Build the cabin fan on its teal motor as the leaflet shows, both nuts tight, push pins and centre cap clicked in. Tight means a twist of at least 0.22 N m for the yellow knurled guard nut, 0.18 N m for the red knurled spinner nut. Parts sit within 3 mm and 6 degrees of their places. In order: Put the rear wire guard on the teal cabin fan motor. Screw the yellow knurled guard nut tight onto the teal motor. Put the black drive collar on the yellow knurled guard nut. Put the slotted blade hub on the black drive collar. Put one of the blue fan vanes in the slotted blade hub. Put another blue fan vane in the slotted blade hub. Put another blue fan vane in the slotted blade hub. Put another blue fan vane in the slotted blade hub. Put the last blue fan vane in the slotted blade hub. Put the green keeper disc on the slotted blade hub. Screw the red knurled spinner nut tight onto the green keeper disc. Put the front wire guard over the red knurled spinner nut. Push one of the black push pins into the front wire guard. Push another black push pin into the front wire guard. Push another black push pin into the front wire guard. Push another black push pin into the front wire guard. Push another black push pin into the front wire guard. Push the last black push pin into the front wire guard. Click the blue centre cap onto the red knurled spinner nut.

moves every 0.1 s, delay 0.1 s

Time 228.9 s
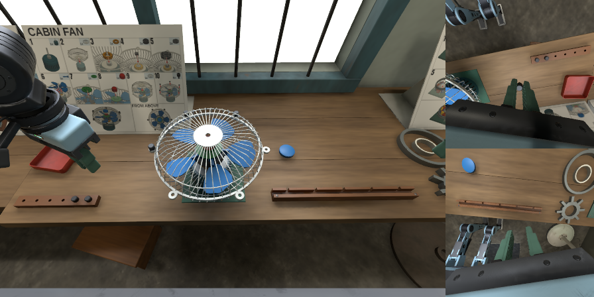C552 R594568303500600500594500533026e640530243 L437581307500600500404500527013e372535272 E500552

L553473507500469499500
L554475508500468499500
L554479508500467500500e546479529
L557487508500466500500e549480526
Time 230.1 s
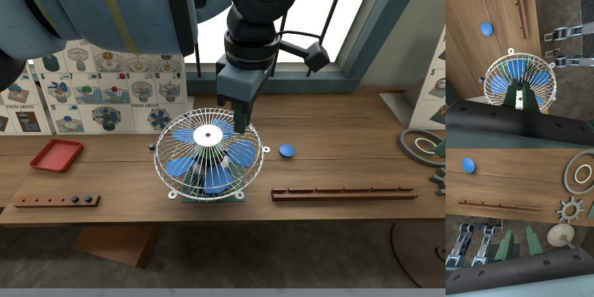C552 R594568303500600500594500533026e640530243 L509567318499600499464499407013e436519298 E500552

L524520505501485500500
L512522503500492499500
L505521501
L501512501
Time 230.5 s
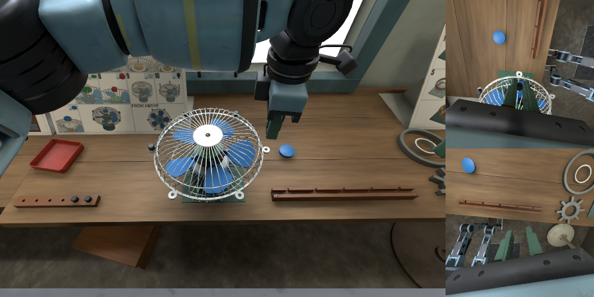C552 R594568303500600500594500533026e640530243 L522576320500600500490500401013e448524298 E500552

L500504501
L500500500e499496499
hold
hold
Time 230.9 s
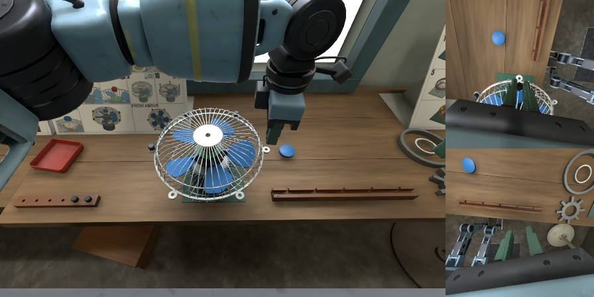C552 R594568303500600500594500533026e640530243 L522578320501600500490500401013e448524298 E500552

hold
hold
L500508500
L500515500
L500516500
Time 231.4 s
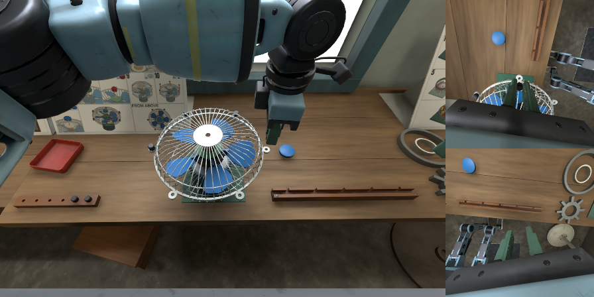C552 R594568303500600500594500533026e640530243 L522580320501600499490500401013e448526299 E500552

L500512500
L500510500
L500509500
L500510500
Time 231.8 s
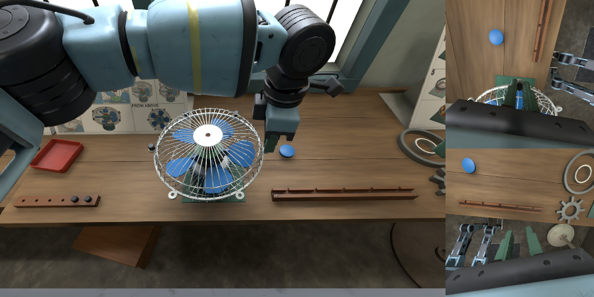C552 R594568303500600500594500533026e640530243 L522585320501600500490500401013e448528299 E500552

L500511500
hold
L500508500500500501500
hold
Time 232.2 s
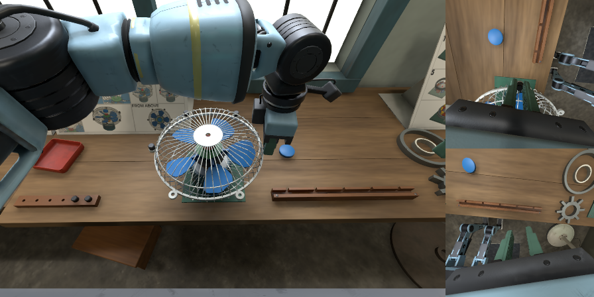C552 R594568303500600500594500533026e640530243 L522587320500600500490500401013e449529299 E500552

hold
hold
L499502500
L500499500
L500499500
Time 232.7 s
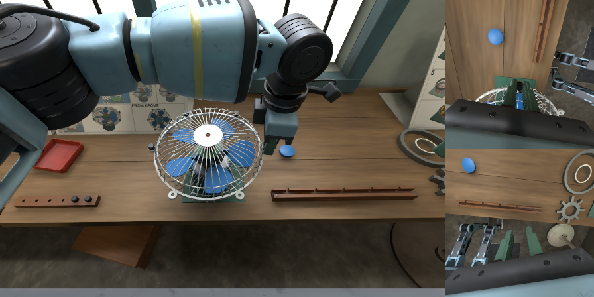C552 R594568303500600500594500533026e640530243 L522587320500600500490500401013e449529299 E500552

hold
hold
L500499500500500500510
L500499500500500500509
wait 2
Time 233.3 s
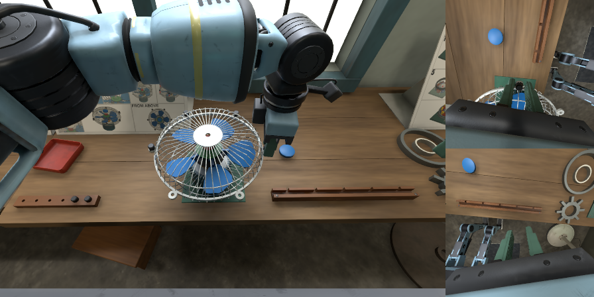C552 R594568303500600500594500533026e640530243 L522587320500600500490500401022e449529299 E500552

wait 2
L500491500
L500482500
L498477500
L494475499e494485498
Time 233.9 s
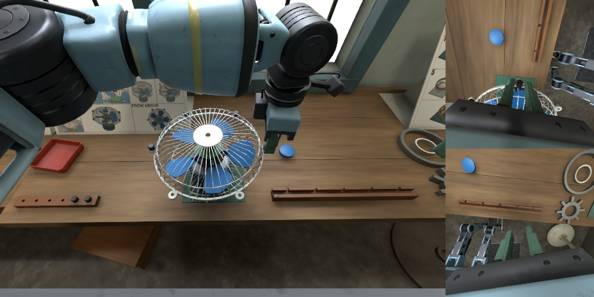C552 R594568303500600500594500533026e640530243 L522581320500600500490500401022e448525299 E500552

L482474497500499500500e482483499
L468475495e469484500
L453485493500499500500e454490500
L443494492499498500500e442494497
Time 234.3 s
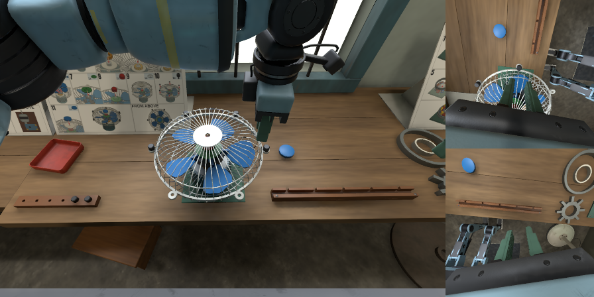C552 R594568303500600500594500533026e640530243 L514572318500600500491500400022e440520298 E500552

L439499491499498500500
L437500490
L437500490499499500500
L439501490499498501500
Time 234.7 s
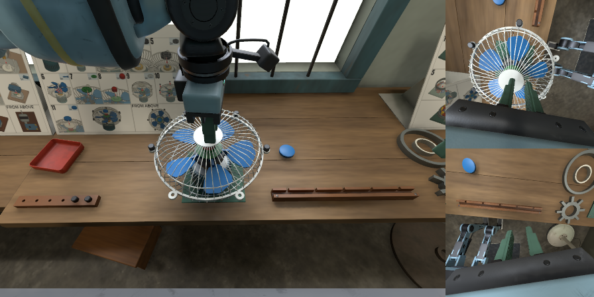C552 R594568303500600500594500533026e640530243 L488570314501600501493501400022e414519295 E500552

L439505490500498501500e444505475
L441511490e446508471
L442519491499499500500e452514470
L445527492499498501500
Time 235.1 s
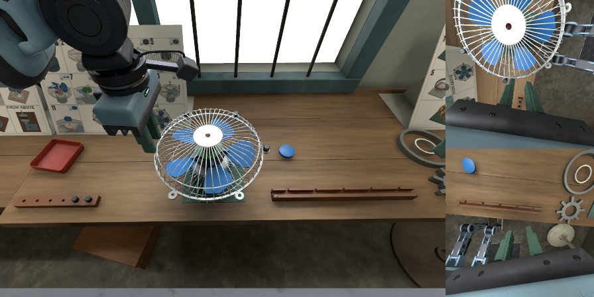C552 R594568303500600500594500533026e640530243 L459573309501600501495501400022e384524281 E500552

L447531492
L448533491499499500500
L448533492500498500500
L448533492
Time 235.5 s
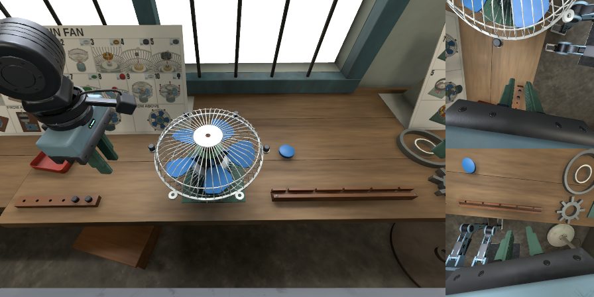C552 R594568303500600500594500533026e640530243 L435587306501600500498500400022e367534265 E500552

L449532492500499500500
L453530493500499500500
L462524494
L474516496500499501500
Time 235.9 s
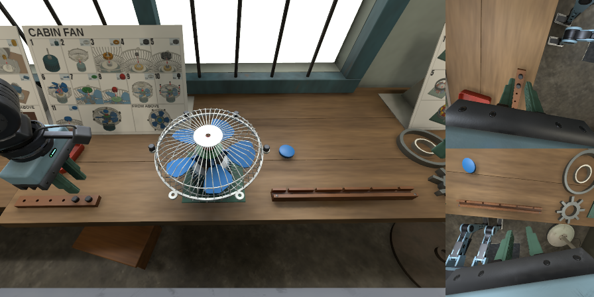C552 R594568303500600500594500533026e640530243 L415600303501600500499500400022e359539251 E500552

L487507498
hold
L500500500
hold
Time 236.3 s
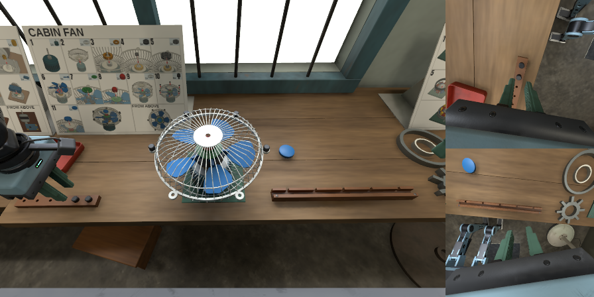C552 R594568303500600500594500533026e640530243 L408604301500600500500500400022e356541245 E500552

hold
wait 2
L500510501e501498503
L500519501
L500519501
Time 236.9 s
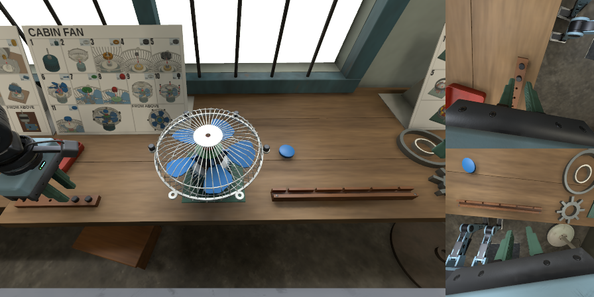C552 R594568303500600500594500533026e640530243 L408607302500600500500500400022e357540246 E500552

L501517500
L500515500
L500513499
L500507500
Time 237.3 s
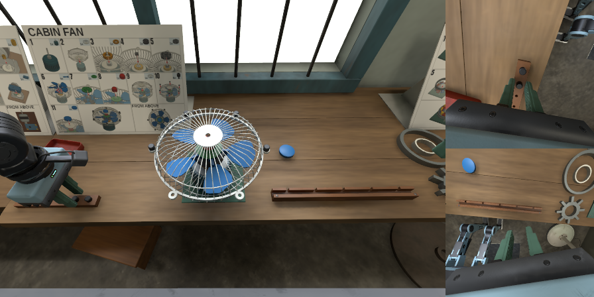C552 R594568303500600500594500533026e640530243 L408615302500600500500500400022e357542247 E500552

hold
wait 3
L500501500500500500478
hold
hold
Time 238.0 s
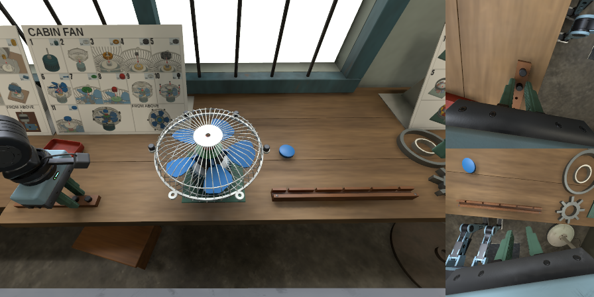C552 R594568303500600500594500533026e640530243 L408616302500600500500500400013e357543247 E500552

L500500500
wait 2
L500492500
L500483500
L502478500500501500500
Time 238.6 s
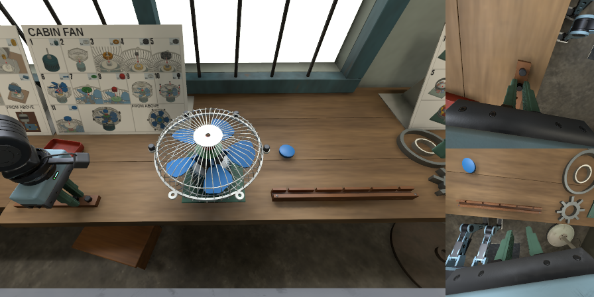C552 R594568303500600500594500533026e640530243 L408613302500600500500500400012e357542247 E500552

L505475499500502500500
L516472498499505500500
L528469497499508500500
L541469496500512500500e513487528
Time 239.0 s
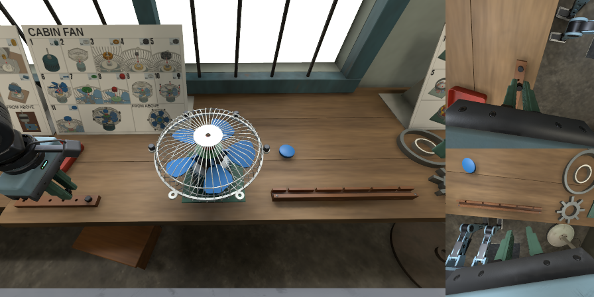C552 R594568303500600500594500533026e640530243 L414601301500600500495500400012e358539250 E500552

L549470495500515500500e518484535
L552471494500516500500e523483539
L553471494500516499500e528483540
L553471494499516499500e532482539
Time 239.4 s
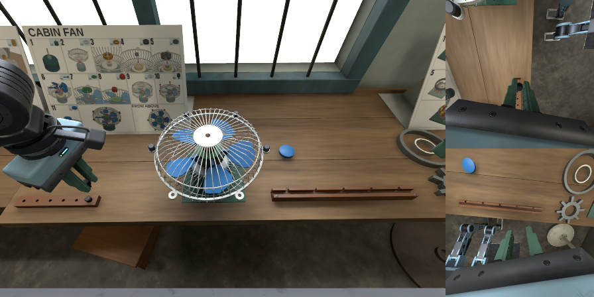C552 R594568303500600500594500533026e640530243 L432590299500600501475500403012e365534262 E500552

L552471494499516500500e537479538
L553471494500516500500
L553472494500516499500
L554476495500517499500
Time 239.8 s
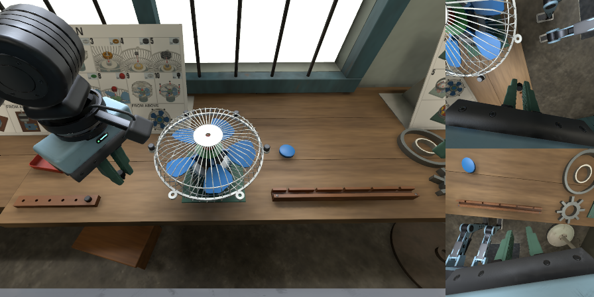C552 R594568303500600500594500533026e640530243 L456576296500600500452500412012e381524279 E500552

L556483494500517500500
L558489494500518500500e554486524
L558494494500518499500
L556499493500517499500
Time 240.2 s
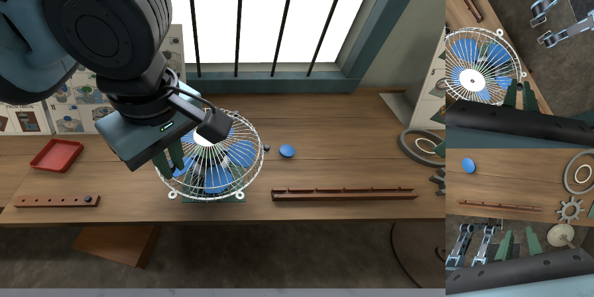C552 R594568303500600500594500533026e640530243 L481568294499600500430500428012e405517292 E500552

L551504494500516499500
L539512496500512499500
L524519498500507499500
L512522499500504499500
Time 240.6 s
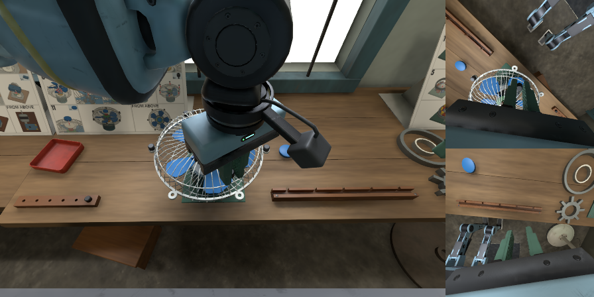C552 R594568303500600500594500533026e640530243 L504571291500600500415500447012e428520298 E500552

L505519499
L502512499
hold
hold
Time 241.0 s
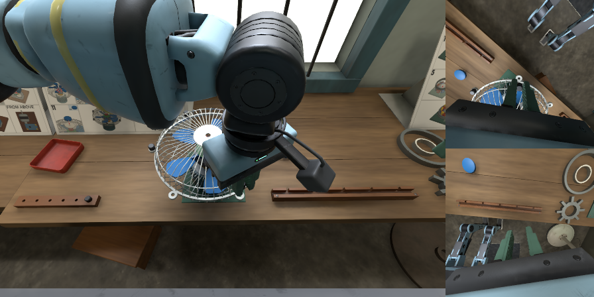C552 R594568303500600500594500533026e640530243 L506578291501600500414500449012e430523299 E500552

hold
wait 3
L499508501e499500500
L499515501
L499515501
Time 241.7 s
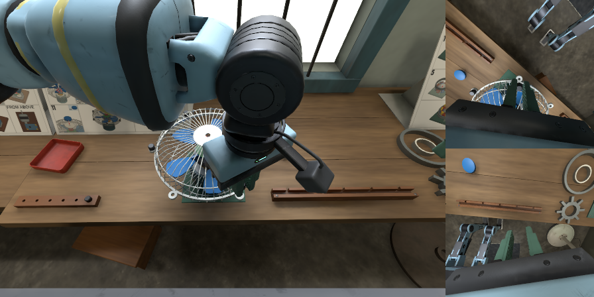C552 R594568303500600500594500533026e640530243 L506580291500600500414500449012e430523299 E500552

L500513501
L500511500
L500510500
L500510500
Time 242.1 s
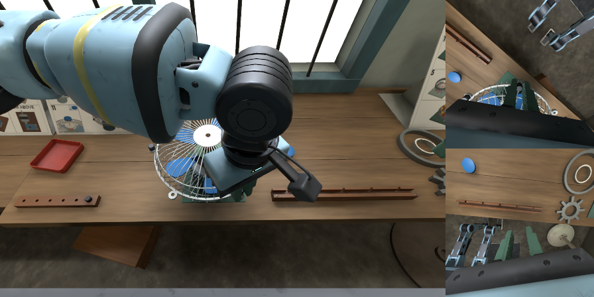C552 R594568303500600500594500533026e640530243 L506585292501600500414500449012e430526300 E500552

L500510500
L500509500
L500507500500501500500
hold
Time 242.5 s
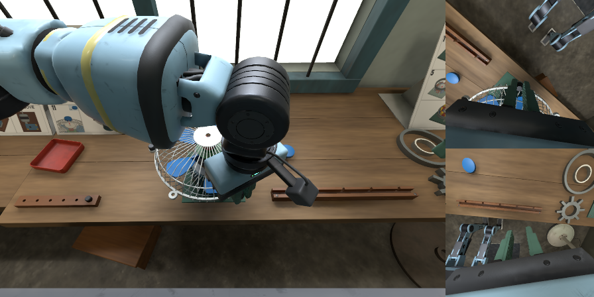C552 R594568303500600500594500533026e640530243 L506587292501600500414500449012e430527300 E500552

hold
L500502500
L500499500
L500498500
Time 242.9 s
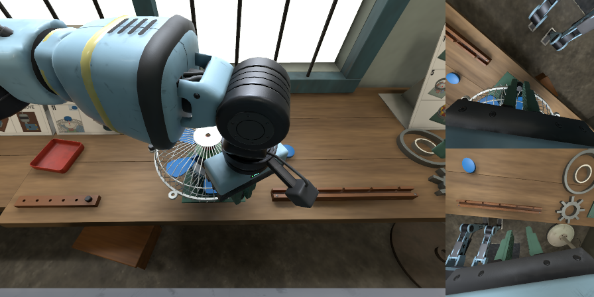C552 R594568303500600500594500533026e640530243 L506587292500600500414501450012e430527300 E500552

hold
hold
L500500500
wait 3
L500500500500500500510
hold
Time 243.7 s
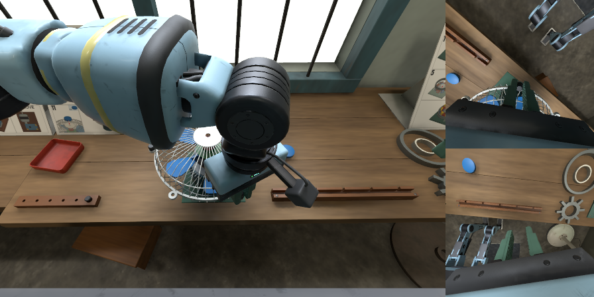C552 R594568303500600500594500533026e640530243 L506587292501600500413501450018e430527300 E500552

hold
hold
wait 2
L500491500
L499482500
